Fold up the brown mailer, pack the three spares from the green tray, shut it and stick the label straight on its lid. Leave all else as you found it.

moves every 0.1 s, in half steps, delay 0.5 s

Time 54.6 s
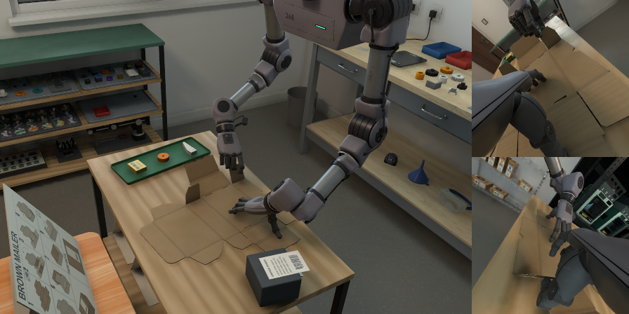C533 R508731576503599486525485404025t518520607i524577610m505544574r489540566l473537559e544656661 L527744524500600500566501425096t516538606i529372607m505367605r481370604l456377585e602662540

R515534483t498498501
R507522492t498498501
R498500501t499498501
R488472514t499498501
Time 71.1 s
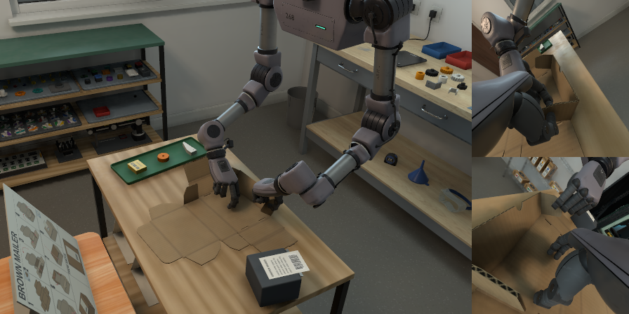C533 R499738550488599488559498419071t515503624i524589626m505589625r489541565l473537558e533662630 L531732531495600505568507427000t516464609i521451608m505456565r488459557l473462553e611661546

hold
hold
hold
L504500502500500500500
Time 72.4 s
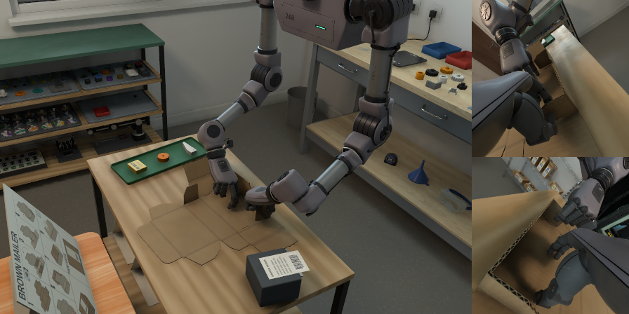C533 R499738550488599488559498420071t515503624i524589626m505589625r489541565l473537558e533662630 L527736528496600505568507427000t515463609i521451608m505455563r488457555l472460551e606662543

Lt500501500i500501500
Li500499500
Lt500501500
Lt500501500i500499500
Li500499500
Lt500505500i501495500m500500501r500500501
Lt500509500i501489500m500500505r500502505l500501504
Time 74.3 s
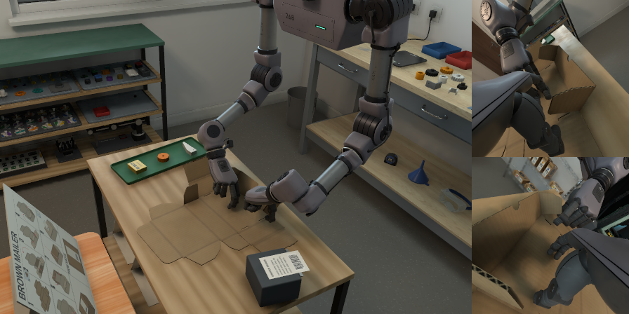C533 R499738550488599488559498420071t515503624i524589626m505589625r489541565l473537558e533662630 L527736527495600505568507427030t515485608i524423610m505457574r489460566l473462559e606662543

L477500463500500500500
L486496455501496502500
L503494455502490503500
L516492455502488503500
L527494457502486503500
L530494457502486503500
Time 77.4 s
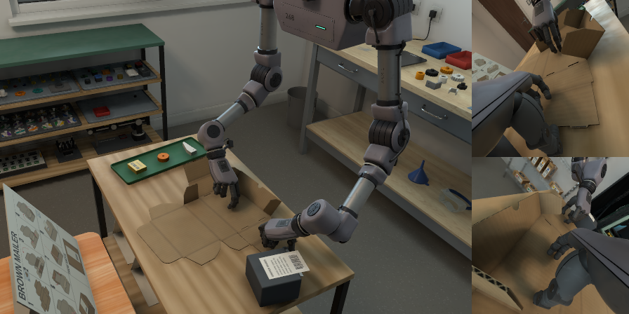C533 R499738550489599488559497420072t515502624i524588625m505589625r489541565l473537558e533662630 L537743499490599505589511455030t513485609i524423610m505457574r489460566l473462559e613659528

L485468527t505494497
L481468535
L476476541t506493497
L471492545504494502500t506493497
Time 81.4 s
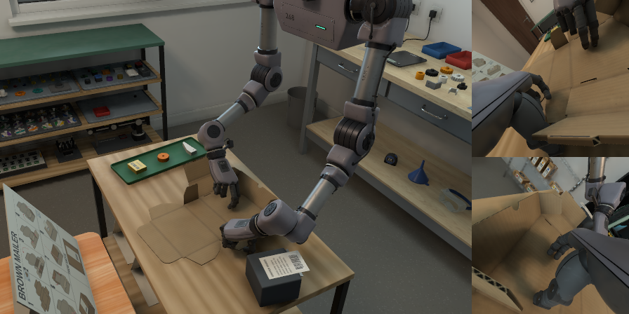C533 R499738550489599489559498420072t515502624i524589625m505589625r489541565l473537558e533662630 L507743498490599505589512455029t515484608i524423610m505457574r489460566l473462559e587659523

L493474518t504495498
L488470524t504494498
L481468532500500497500t505494498
L474470542498500491500t505493498
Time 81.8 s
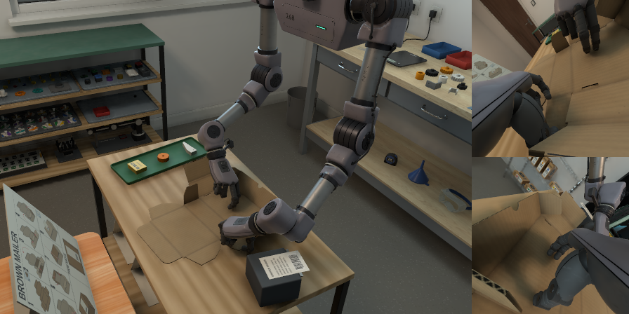C533 R499738549489599488560497420072t515501624i524587625m505589625r489541565l473537558e533662630 L507741499484598508588518455033t512487610i524423610m505457574r489460566l473462559e588659524

L468484550495500486500
L464500558493498485500
L458514567498498491500t503495499
L461510557
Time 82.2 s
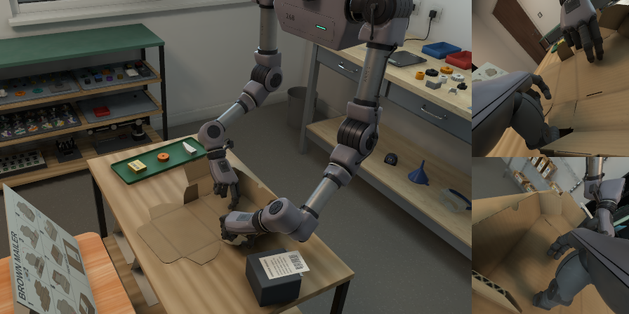C533 R499738549489599488560497420072t515500624i524587625m505589625r489541565l473537558e533662630 L506736500479597510586524456032t513487609i524423610m505457574r489460566l473462559e590660525

L466518548500500500500t501499500
L470530546t500500501
L478536537t499501501
L487538525t499502501
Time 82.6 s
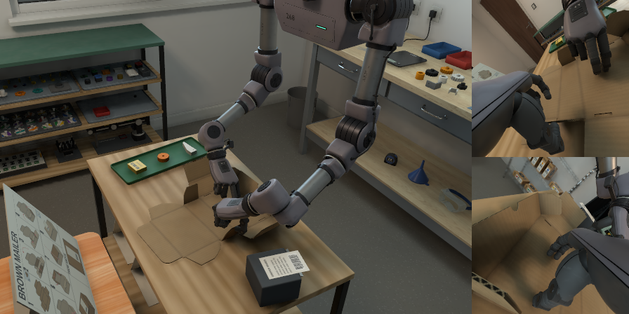C533 R499738550489599489559498420071t515502624i524589625m505589625r489541565l473537558e533662630 L499732509489599505588512455026t517481607i524423610m505457574r489460566l473462559e587661533

L495526514t498502500
L501506504
L511480492t499502500
L521462481500502500500t499502501
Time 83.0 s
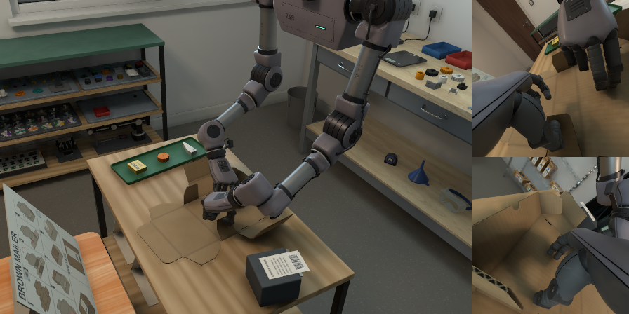C533 R499738550488599489559498420071t515502624i524589625m505589625r489541565l473537558e533662630 L491736519489599506588512455026t518481608i524423610m505457574r489460566l473462559e580660537

L525462473500514500500
L528480474500526500500
L527490472496530501500
L529496473492530503500
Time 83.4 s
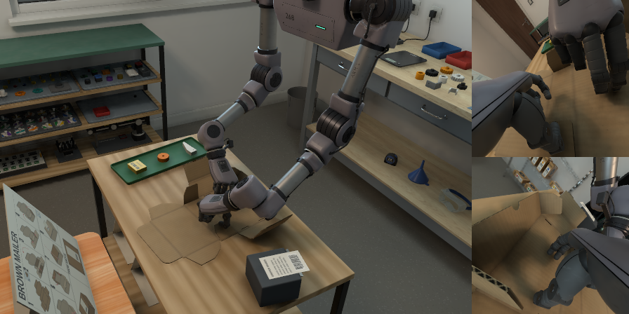C533 R499738550488599489559498420071t515502624i524589625m505589625r489541565l473537558e533662630 L490739521489599506588512455028t516483608i524423610m505457574r489460566l473462559e579660537

L528500471488526507500
L528506471482524509500
L528508474480522510500
L526508475482520509500
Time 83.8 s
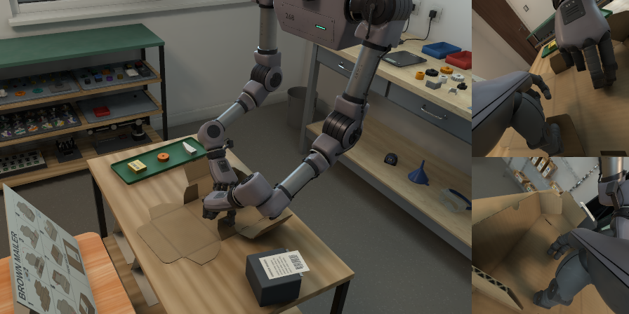C533 R499738550488599489559498420071t515502624i524589625m505589625r489541565l473537558e533662630 L494733515489599506582512444030t515484609i524423610m505457574r489460566l473462559e582660532

L518504484489512506500
hold
hold
hold
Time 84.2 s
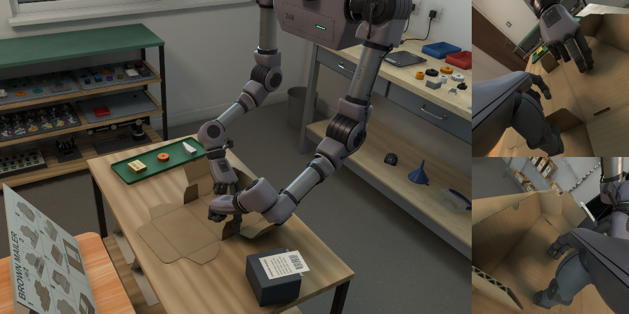C533 R499738550488599489559498420071t515502624i524589625m505589625r489541565l473537558e533662630 L499733509485599499571510430030t515484609i524423610m505457574r489460566l473462559e584660529

hold
hold
L504502502
hold
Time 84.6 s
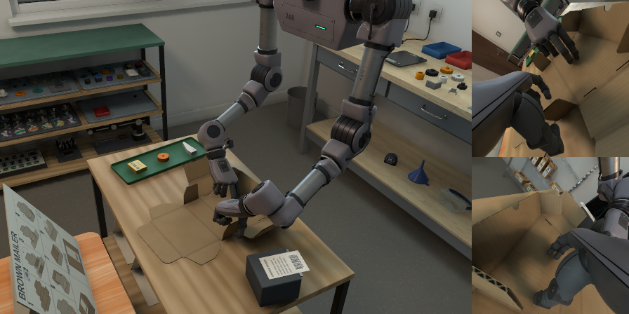C533 R499738550488599489559498420071t515502624i524589625m505589625r489541565l473537558e533662630 L502733505480598492563507423030t515484609i524423610m505457574r489460566l473462559e586660528

hold
L504502502t500497500i500504500
Lt500496500i499505500
R507532510 Li499505500
Lt500495500i499505500
Li500505500
Lt500496500i500505500
Li500505500
Lt500498500i500505500
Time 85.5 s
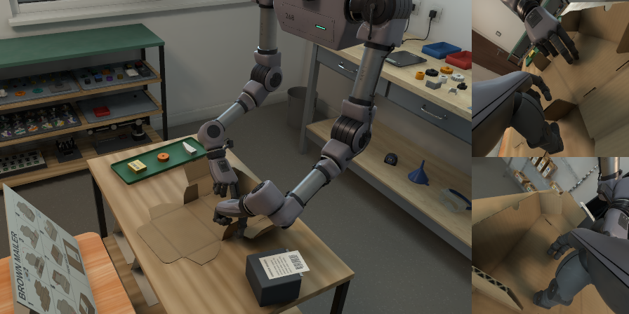C533 R499738550488599489559498420071t515502624i524589625m505589625r489541565l473537558e533662630 L502733505480598492563507423024t515481609i523428610m505457574r489460566l473462559e586660528

Lt500498500i500505500
Lt500497500i500505500
Lt500496500i500505500
Lt500496500i500505500
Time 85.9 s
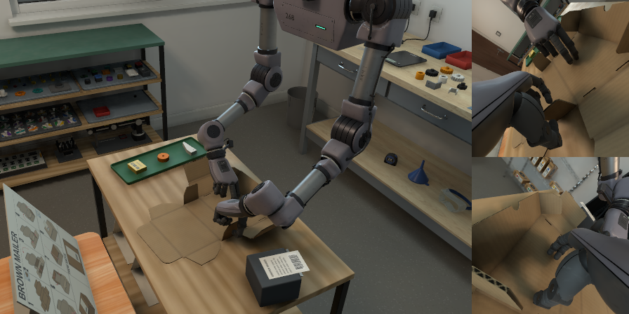C533 R499738550489599489559498420071t515502624i524589625m505589625r489541565l473537558e533662630 L502734505480598492563507423016t516476609i523434610m505457574r489460566l473462559e586660528

Lt500496500i500505500
Lt500496500i500505500
Lt500496500i500505500
Lt500495499i500505499
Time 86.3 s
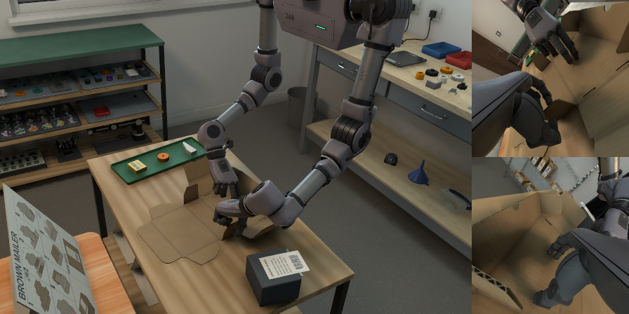C533 R499738550489599489559498420071t515502624i524589625m505589625r489541565l473537558e533662630 L502733505480598492563507423009t516473609i522440610m505457574r489460566l473462559e586660528

Lt500495499
Lt500495500i500502500
Lt501497498i500503498
Lt502488493i499511492m500500498r500499498l500500498
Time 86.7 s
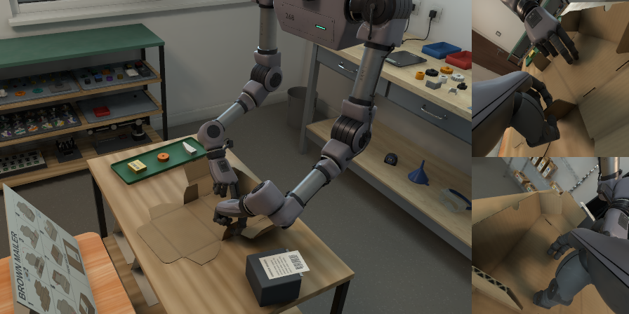C533 R499738550489599489559498420071t515502624i524589625m505589625r489541565l473537558e533662630 L502733505480598492563507423001t516468609i521447610m505457574r489460566l473462559e586660528

Lt503481488i499518485m500500497r500500497
Lt503479487i498520483m500500497r500500497l500500497
Lt503478487i498521483m500500497r500500497
L503500500m500500497r500500497l500500498
Lm500500497r500500497l500500498
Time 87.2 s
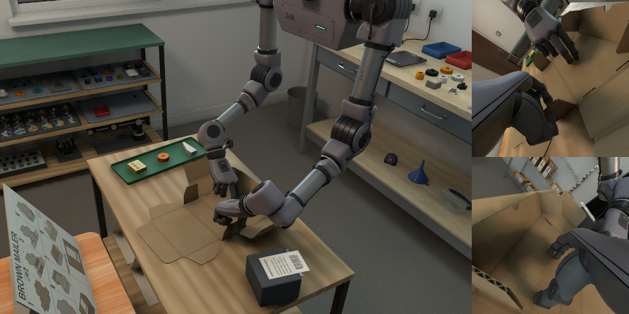C533 R499738550489599489560498420071t515502624i524589625m505589625r489541565l473537558e533662630 L502733505480598492563507423000t516464608i521449609m505457574r489460566l473462559e586660528

L503502500i498521482m500500497r500500497l500500498
hold
Lm500500497r500499497l500499498
hold
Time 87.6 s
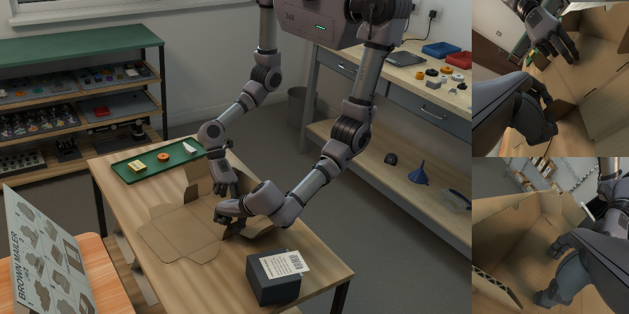C533 R499738550489599489559498420071t515502624i524589625m505589625r489541565l473537558e533662630 L502733506480598492564507423000t516464608i521450609m505456571r489460563l473462556e586660528

Lm500500497l500499498
Lm500499498r500499499
L503502500
Lm500499499r500498499l500499499
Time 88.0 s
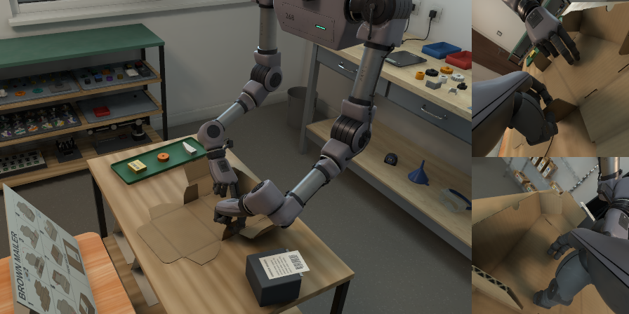C533 R499738550488599489559498420071t515502624i524589625m505589625r489541565l473537558e533662630 L502733506480598492564507423000t516463608i521450610m505456567r489460559l473462554e586660528

hold
L506500501
L510496503
L516494508498502501500
L520490513497502502500
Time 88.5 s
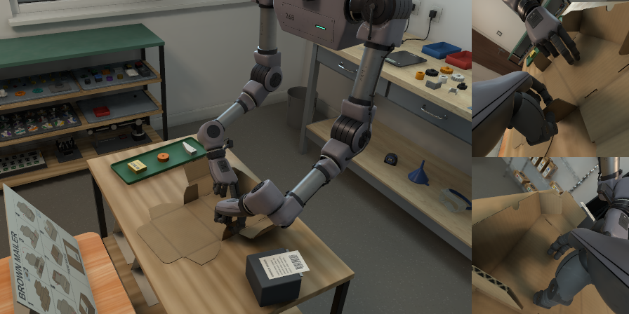C533 R499738550489599489559498420071t515502624i524589625m505589625r489541565l473537558e533662630 L502733506480598492564507423000t516463608i521450610m505455563r488458556l473461552e586660529

L526490518497502502500i498522480l500499500
L531490524495502504500
R507534510 L535494526495502506500
L537498529493502508500
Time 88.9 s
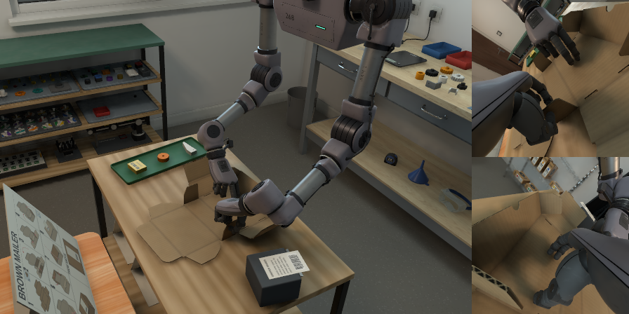C533 R499738550489599489560498420071t515502624i524589625m505589625r489541565l473537558e533662630 L502733506480598492564507423000t516463608i521450610m505455563r488457556l472460551e588661530

L537504529493502508500
L537510532492504509500
L536518531492504509500t506480488i498522478
L535524529494502509500
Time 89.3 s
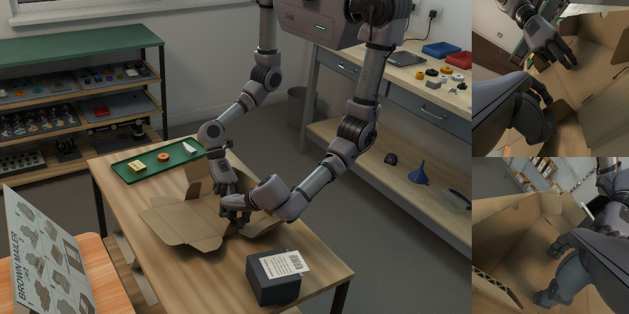C533 R499738550489599489560498420071t514502624i524589625m505589625r489541565l473537558e533662630 L505731509477597489564507423000t514462608i521450611m505455563r488457556l472460551e593662533

L531530527493502508500
L529534525492502506500
L523534520494502505500
L518532517497502502500
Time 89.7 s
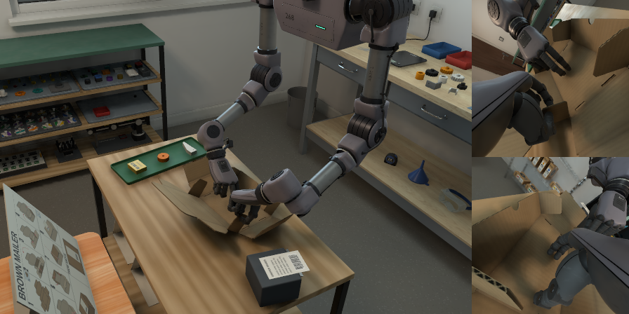C533 R499738550489599489560498420072t514502624i524589625m505589625r489541565l473537558e533662630 L511730513468593482563507423000t513462607i521449611m505455563r488457556l472459551e604662542

L508524511498502501500
L503516508
Li499521482
hold
